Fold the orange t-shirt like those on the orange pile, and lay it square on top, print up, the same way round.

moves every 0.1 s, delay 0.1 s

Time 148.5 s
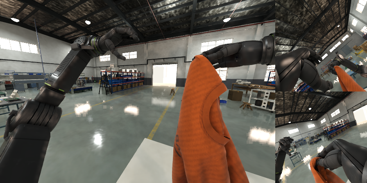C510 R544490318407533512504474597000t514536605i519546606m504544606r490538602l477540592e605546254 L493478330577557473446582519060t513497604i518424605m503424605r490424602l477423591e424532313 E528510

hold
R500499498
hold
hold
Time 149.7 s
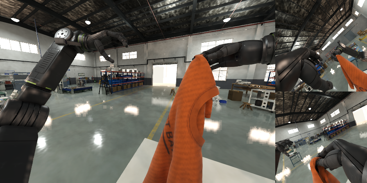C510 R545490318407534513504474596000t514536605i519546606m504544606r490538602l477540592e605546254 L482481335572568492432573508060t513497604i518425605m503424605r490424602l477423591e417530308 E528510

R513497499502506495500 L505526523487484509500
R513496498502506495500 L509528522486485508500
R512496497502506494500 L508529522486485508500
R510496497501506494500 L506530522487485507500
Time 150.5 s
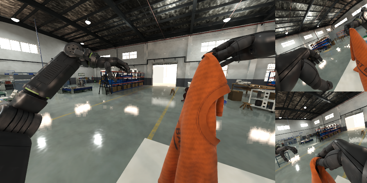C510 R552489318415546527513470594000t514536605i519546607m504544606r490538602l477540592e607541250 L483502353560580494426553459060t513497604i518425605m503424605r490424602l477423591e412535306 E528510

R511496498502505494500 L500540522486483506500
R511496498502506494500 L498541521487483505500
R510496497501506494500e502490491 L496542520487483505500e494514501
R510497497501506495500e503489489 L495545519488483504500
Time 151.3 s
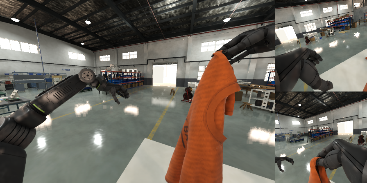C510 R560487319427556539522464591000t514536605i519546607m504544606r490538602l477540592e608535244 L481534369554584490448523418060t513497604i518425605m503424605r490424602l477423591e405545306 E528510

R511496498501506494500 L490558511487482502500
R511497498501506494500 L489559507488483501500
R510496498502506494500e500493492 L489559503488484501500
R510496497502506494500e500492491 L489560499488484500500
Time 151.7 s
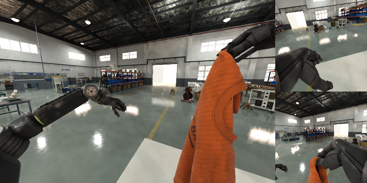C510 R564486319434561545525461589000t514536605i519546607m504544606r490538602l477540592e608532242 L477555373554583488468508406060t513497604i518425605m503424605r490424602l477423591e401552303 E528510

R510496497502505495500e501493490 L490561495487485500500
R507497497501504497500e500494494 L491561491487486499500
L492561487487486498500
L493559483488487497500
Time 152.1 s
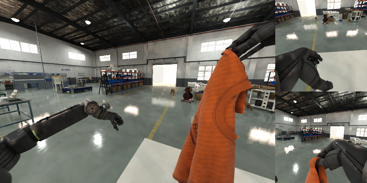C510 R567485319441564550528458586000t514536605i519546607m504544606r490538602l477540592e608530239 L473577373557581486486493401060t513497604i518425605m503424605r490424602l477423591e397559300 E528510

L494554481489488496500
L496537484492493497500
hold
L500504496
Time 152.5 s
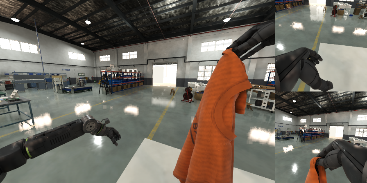C510 R568485319442564550528458586000t514536605i519546607m504544606r490538602l477540592e608529238 L471596367563576484499480402060t513497604i518425605m503424605r490424602l477423591e392566295 E528510

hold
hold
hold
hold
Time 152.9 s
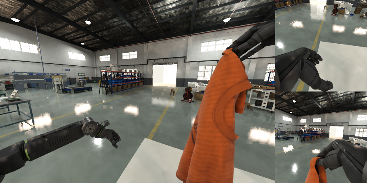C510 R568485319442564550528458586000t514536605i519546607m504544606r490538602l477540592e608529238 L471597367563576483500479402060t513497604i518425605m503424605r490424602l477423591e392567295 E528510

hold
L500498499
R501500497
hold
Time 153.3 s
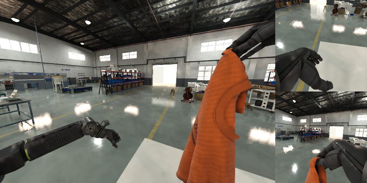C510 R567485319442564550528458586000t514536605i519546607m504544606r490538602l477540592e608529238 L471597367563576483500479402060t513497604i518425605m503424605r490424602l477423591e392567295 E528510

hold
hold
hold
hold
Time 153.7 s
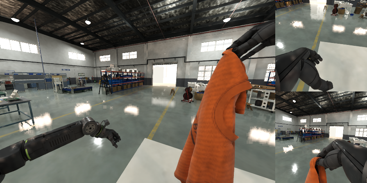C510 R568486319442564550528458586000t514536605i519546607m504544606r490538602l477540592e608529238 L471597367563576483499479402060t513497604i518425605m503424605r490424602l477423591e392567295 E528510

hold
hold
hold
E497502
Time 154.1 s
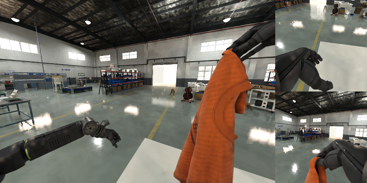C510 R568485319442564550528458586000t514536605i519546607m504544606r490538602l477540592e608529238 L471597367563576483500479402060t513497604i518425605m503424605r490424602l477423591e392567295 E528510

E479513
E448532
E416551
E396563
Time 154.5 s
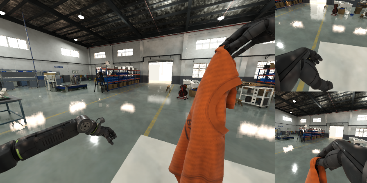C512 R560484324438564546522458588000t514536605i519546607m504544606r490538602l477540592e607528246 L460596364564576488507479403060t513497604i518425605m503424605r490424602l477423591e387565287 E524513

L501499498 E397563
E418550
hold
hold
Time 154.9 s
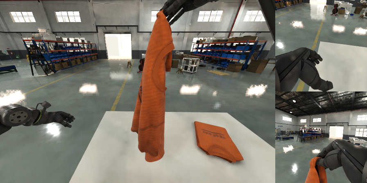C527 R515478340425564516484458589000t514536605i519546607m504544606r490538602l477540592e589522288 L407589336563576515546479414060t513497604i518425605m503424605r490424602l477423591e372559235 E500527

hold
hold
hold
hold
hold
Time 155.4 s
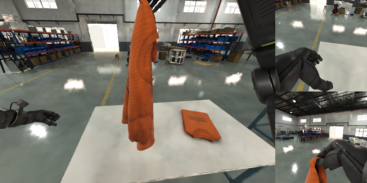C530 R506477341424564510477458588000t514536605i519546607m504544606r490538602l477540592e584521295 L399588328562576520553479418060t513497604i518425605m503424605r490424602l477423591e372558225 E495530

hold
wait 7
R501499499 L500499498500499500500
R497500503502503503500 L494502493500497498500
R493502508503507506500 L486506488500494496500
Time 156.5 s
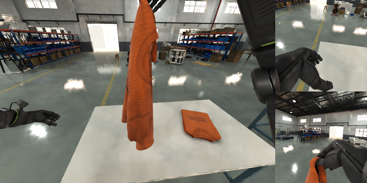C530 R506477341424564511477458588000t514536605i519546607m504544606r490538602l477540592e584521295 L399588328562576520553479418060t513497604i518425605m503424605r490424602l477423591e372558225 E495530

R490504512504510508500 L481509484500492494500
R489504513504512508500 L479510483501492493500
R488504514504512508500 L480510483501492493500e503521480
R489504514504512509500 L480511482501492494500
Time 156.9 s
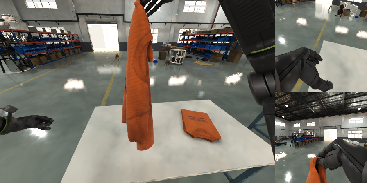C530 R502478346420556523492453588000t514536605i519546607m504544606r490538602l477540592e584523296 L392591324565571527559475423060t513497604i518425605m503424605r490424602l477423591e372563219 E495530

R489505514505511509500 L482512482500491494500
R489504514505511509500 L484511482500492494500
R489504513505511509500 L490507487
R489504513504512509500 L495503493
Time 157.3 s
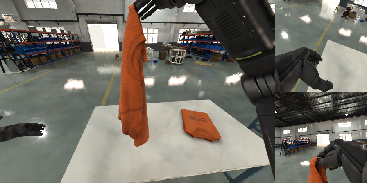C530 R497479352419546536509448585000t514536605i519546607m504544606r490538602l477540592e583524297 L386595318568565534564471429060t513497604i518425605m503424605r490424602l477423591e374570212 E495530

R489505514504512509500e490501506 L499500498500499500500
R488505515504511509500 L501499499
R488504514504511509500
R488504513504511508500
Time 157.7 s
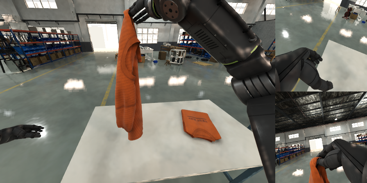C530 R493481358421536550526446580000t514536605i519546607m504544606r490538602l477540592e580525299 L385596317568565535565470430060t513497604i518425605m503424605r490424602l477423591e375572210 E495530

R488504513504512508500
R488504513505512509500
R488504514505512509500
R489504514505512509500
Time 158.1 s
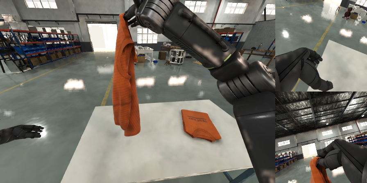C530 R488483364426525562542446573000t513536605i519546607m504544606r490538602l477540592e573526303 L385596317567565535565470430060t513497604i518425605m503424605r490424602l477423591e375572210 E495530

R488504514504511509500
R488504514504511509500
R488504514504511509500
R488504513504511508500
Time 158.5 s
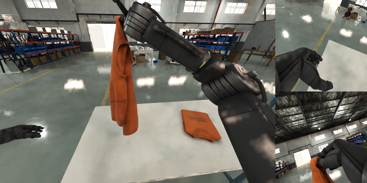C530 R483484370433514573557448563000t513536605i519546607m504544606r490538602l477540592e564528305 L385596317567565535565470430060t513497604i518425605m503424605r490424602l477423591e375572210 E495530

R492503508503508506500
R497501503
Re497498499
hold
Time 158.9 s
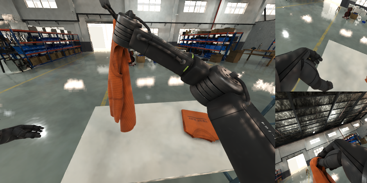C530 R480485373438508578566450557000t513536605i519546607m504544606r490538602l477540592e556530306 L385596317568565535565470430060t513497604i518425605m503424605r490424602l477423591e375572210 E495530

hold
hold
hold
hold
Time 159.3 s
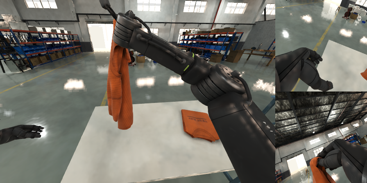C530 R481485373439508579566450556000t513536605i519546607m504544606r490538602l477540592e556529306 L385596317568565535565470430060t513497604i518425605m503424605r490424602l477423591e375572210 E495530

hold
hold
hold
hold
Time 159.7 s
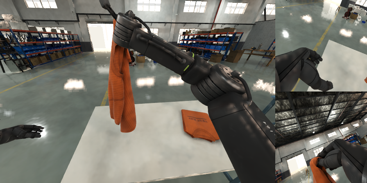C530 R481485373439508578566450556000t513536605i519546607m504544606r490538602l477540592e556529306 L385596317568565535565470430060t513497604i518425605m503424605r490424602l477423591e375572210 E495530

hold
hold
hold
hold
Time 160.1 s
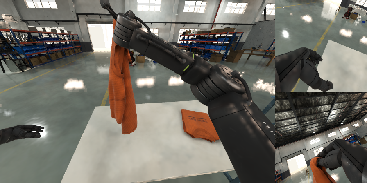C530 R481485373439508578566450556000t513536605i519546607m504544606r490538602l477540592e556529306 L385596317568565535565470430060t513497604i518425605m503424605r490424602l477423591e375572210 E495530

hold
hold
hold
hold
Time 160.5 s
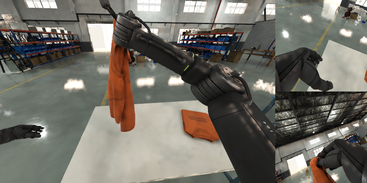C530 R481485373439508578566450556000t513536605i519546607m504544606r490538602l477540592e556529306 L385596317568565535565470430060t513497604i518425605m503424605r490424602l477423591e375572210 E495530

hold
hold
hold
hold
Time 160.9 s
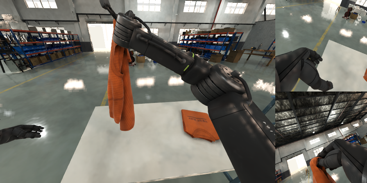C530 R481485373439508578566450556000t513536605i519546607m504544606r490538602l477540592e556529306 L385596317568565535565470430060t513497604i518425605m503424605r490424602l477423591e375572210 E495530

hold
hold
hold
hold
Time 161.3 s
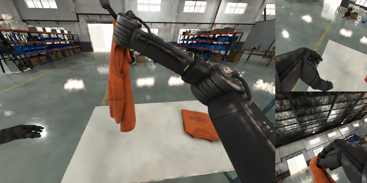C530 R481485373439508578566450556000t513536605i519546607m504544606r490538602l477540592e556529306 L385596317568565535565470430060t513497604i518425605m503424605r490424602l477423591e375572210 E495530

hold
hold
hold
hold
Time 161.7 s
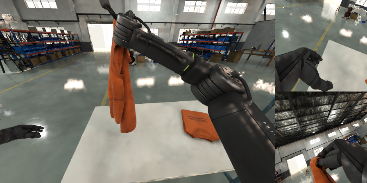C530 R481485373439508578566450556000t513536605i519546607m504544606r490538602l477540592e556529306 L385596317568565535565470430060t513497604i518425605m503424605r490424602l477423591e375572210 E495530

hold
hold
hold
hold
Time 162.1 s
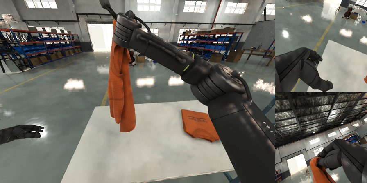C530 R481485373439508578566450556000t513536605i519546607m504544606r490538602l477540592e556529306 L385596317568565535565470430060t513497604i518425605m503424605r490424602l477423591e375572210 E495530

hold
hold
hold
hold
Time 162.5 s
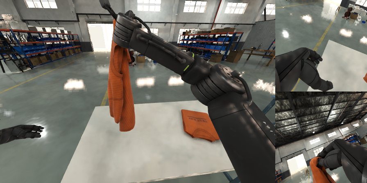C530 R481485373439508578566450556000t513536605i519546607m504544606r490538602l477540592e556529306 L385596317568565535565470430060t513497604i518425605m503424605r490424602l477423591e375572210 E495530

hold
hold
hold
hold
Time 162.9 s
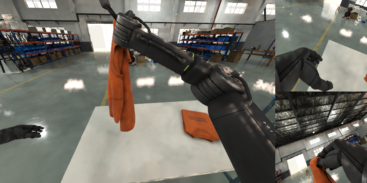C530 R481485373439508578566450556000t513536605i519546607m504544606r490538602l477540592e556529306 L385596317568565535565470430060t513497604i518425605m503424605r490424602l477423591e375572210 E495530

hold
hold
hold
hold
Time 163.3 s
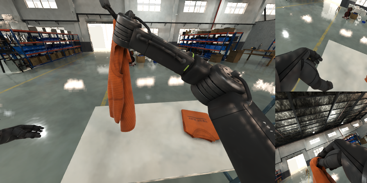C530 R481485373439508578566450556000t513536605i519546607m504544606r490538602l477540592e556529306 L385596317568565535565470430060t513497604i518425605m503424605r490424602l477423591e375572210 E495530

hold
hold
hold
hold
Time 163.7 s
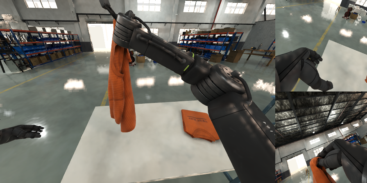C530 R481485373439508578566450556000t513536605i519546607m504544606r490538602l477540592e556529306 L385596317568565535565470430060t513497604i518425605m503424605r490424602l477423591e375572210 E495530

hold
hold
hold
hold
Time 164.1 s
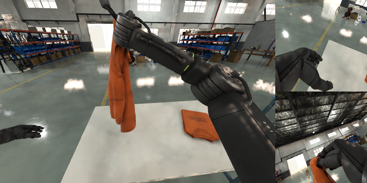C530 R481485373439508578566450556000t513536605i519546607m504544606r490538602l477540592e556529306 L385596317568565535565470430060t513497604i518425605m503424605r490424602l477423591e375572210 E495530

hold
hold
hold
hold
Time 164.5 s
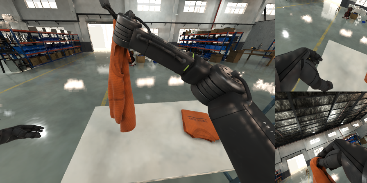C530 R481485373439508578566450556000t513536605i519546607m504544606r490538602l477540592e556529306 L385596317568565535565470430060t513497604i518425605m503424605r490424602l477423591e375572210 E495530

hold
hold
hold
hold
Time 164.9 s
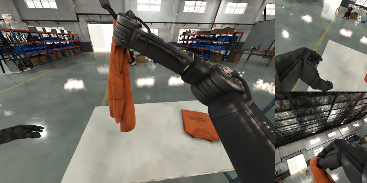C530 R481485373439508578566450556000t513536605i519546607m504544606r490538602l477540592e556529306 L385596317568565535565470430060t513497604i518425605m503424605r490424602l477423591e375572210 E495530

hold
hold
hold
hold
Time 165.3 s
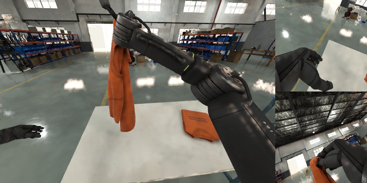C530 R481485373439508578566450556000t513536605i519546607m504544606r490538602l477540592e556529306 L385596317568565535565470430060t513497604i518425605m503424605r490424602l477423591e375572210 E495530

hold
hold
hold
hold
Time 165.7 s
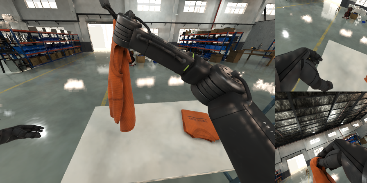C530 R481485373439508578566450556000t513536605i519546607m504544606r490538602l477540592e556529306 L385596317568565535565470430060t513497604i518425605m503424605r490424602l477423591e375572210 E495530

hold
hold
hold
hold
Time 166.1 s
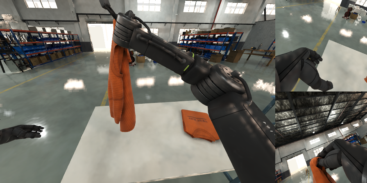C530 R481485373439508578566450556000t513536605i519546607m504544606r490538602l477540592e556529306 L385596317568565535565470430060t513497604i518425605m503424605r490424602l477423591e375572210 E495530

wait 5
L502501499501499499500t500498500i500501500m500501500r500502500l500501500
L506508498503496496500
L511516498506493492500t500497500i500502500m500503500r500502500l500502501
L520520502508492488500
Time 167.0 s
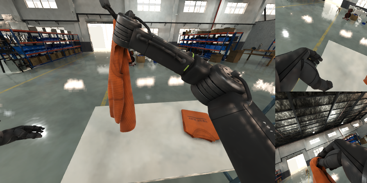C530 R481485373439508579566450556000t513536605i519546607m504544606r490538602l477540592e556529306 L386598317568562538566470431058t513496604i518425605m503425605r490425602l477424591e375573209 E495530

L528520507510492486500t500498500i500503500r500502500l500502501
L536517513511494485500i500502500m500502500l500501500
L543512516511496484500t500498500i500503500m500502500r500502500l500502500
L548506518511499484500t500494500r500502500
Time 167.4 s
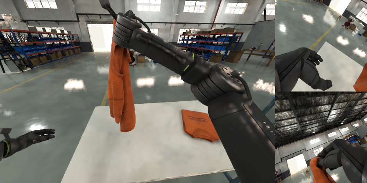C530 R481485373439508579566450556000t513536605i519546607m504544606r490538602l477540592e556529306 L396604321573545550566467433053t513494604i518428605m503428605r490427602l477426592e377576207 E495530

L550502519510500486500t500497500i500502500m500502500
L547509516507499492500t500495500i500503500r500502500l499499499
L542519513503496499500t500499500m500503500r500503500l499497499e504527522
L540526512502492505500t500496500i500502500m500501500l499500499
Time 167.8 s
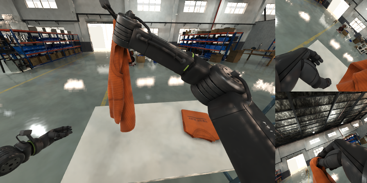C530 R480485373439508579566450556000t513536605i519546607m504544606r490538602l477540592e556529306 L412607328578529555562465430046t513489604i518431605m503430605r490429602l478430593e375575214 E495530

R502499497501500500500 L542525514502489509500t500499500i500502500m500503500r500502500l499497499
L545515516505487510500t500497500i500502500m500501500r500502500l499500499
L546503516508486510500t500493500i500504500m500502500r500503500l499501498e553580523
L544490515512487507500t500499500i500501500l500498498e555566522
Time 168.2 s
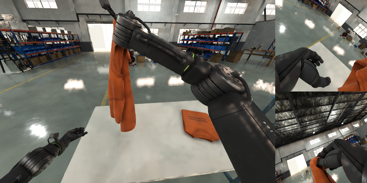C530 R481485373439508579566449556000t513536605i519546607m504544606r490538602l477540592e556529306 L426615334567534566574474438041t513487604i518434605m503432605r490432602l477432594e385600220 E495530

R502499499 L540481512514487505500t500502500m500502500l500500499e555554520
L536473508516488503500l500499499
L532469504516489501500
L530464501517490500500
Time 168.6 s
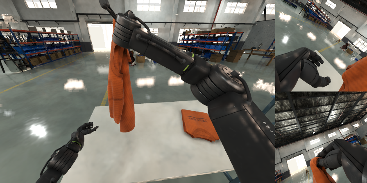C530 R480485373439508579566450556000t513536605i519546607m504544606r490538602l477540592e556529306 L439608338554526580584488447040t513487604i518434605m503434605r490434602l477432592e403621226 E495530

L528463498518491499500
L527461496518492498500e546519510
L523463494517493498500e540514508
L516474495512495498500
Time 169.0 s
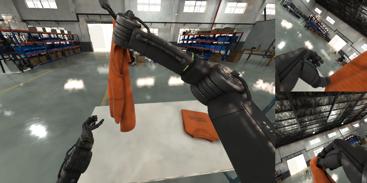C530 R480485373439508579566450556000t513536605i519546607m504544606r490538602l477540592e556529306 L448595339545507589589498455040t513487604i518434605m503434605r490434602l477432592e421630230 E495530

L507487496
L502496498
hold
hold
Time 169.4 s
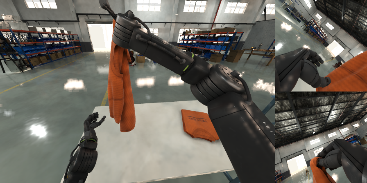C530 R480485373439508579566450556000t513536605i519546607m504544606r490538602l477540592e555529306 L450590338542500591591500458040t513487604i518434605m503434605r490434602l477432592e428633232 E495530

hold
hold
hold
L501500499
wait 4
R502499498499500501500
R503499498497498502500
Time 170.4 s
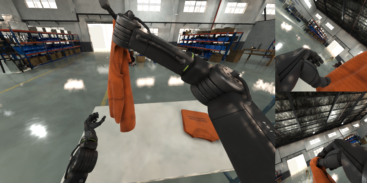C530 R480485373439508579566450556000t513536605i519546607m504544606r490538602l477540592e556529306 L450590338542500591591500458040t513487604i518434605m503434605r490434602l477432592e428633232 E495530

R505499498494495504500
R506499498491493506500
R506499498490493506500
R506499498490493506500
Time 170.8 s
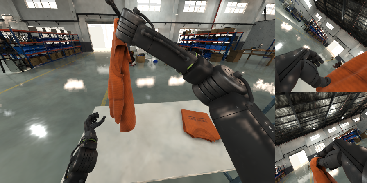C530 R481485373434511574564458564000t513536605i519546607m504544606r490538602l477540592e557529306 L450590338542500591591500458040t513487604i518434605m503434605r490434602l477432592e428633232 E495530

R506500499491492506500
R506500499491492506500
R507500499490492506500
R506500498490493506500
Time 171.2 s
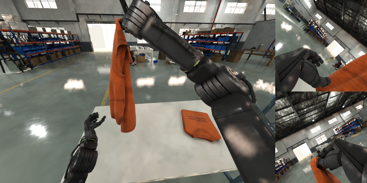C530 R483485373426514566561470574000t513536605i519546607m504544606r490538602l477540592e559530306 L450590338542500591591500458040t513487604i518434605m503434605r490434602l477432592e428633232 E495530

R506500498490493507500
R506500498490493506500
R506500498490492506500e506500499
R506499499490492506500
